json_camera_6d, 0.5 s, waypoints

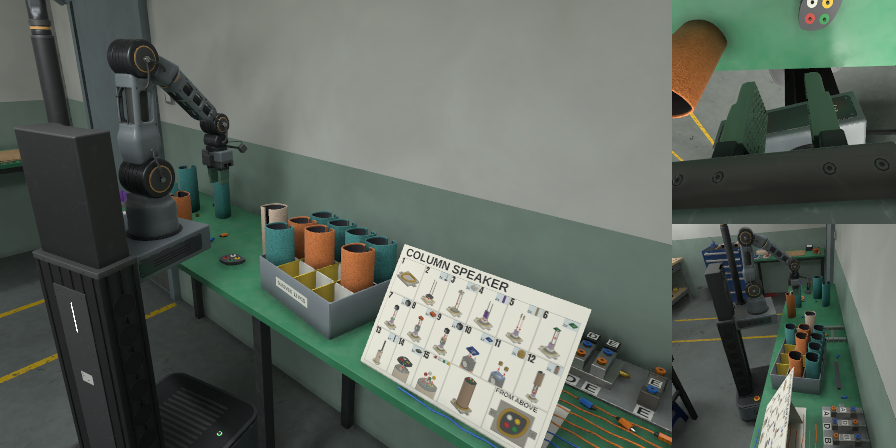R -396 -150 1556, -1 93 36, 82 21 -53, 34. Base. Camera 707, 2 -93 -36
{"arm": {"position": [-0.396, -0.150, 1.556], "rotation": [0.574, -0.289, 0.766, 0.818, 0.215, -0.533], "gripper": 0.034}, "base": [0.000, 0.000, 0.000]}

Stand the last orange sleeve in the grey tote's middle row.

{"arm": {"position": [-0.536, -0.152, 1.597], "rotation": [0.315, -0.337, 0.887, 0.949, 0.133, -0.286], "gripper": 0.034}, "base": [0.000, 0.000, 0.000]}
